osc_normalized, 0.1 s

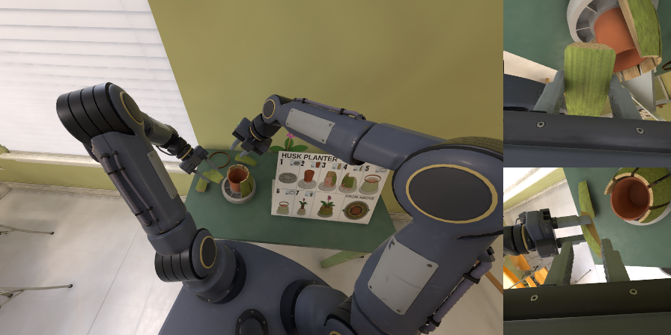R 399 213 310, 0 56 -83, 1 -83 -56, 32. L 358 322 163, 0 -69 -72, 92 -29 28, 48. Base. Camera 42 28 736, 57 21 -80, 35 -94 0

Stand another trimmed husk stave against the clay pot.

[0.000, 0.000, 0.000, 0.000, 0.000, 0.000, 0.42, 0.053, -0.046, 0.056, -0.115, 0.108, 0.084, 0.31, 0.000, 0.000, 0.000]
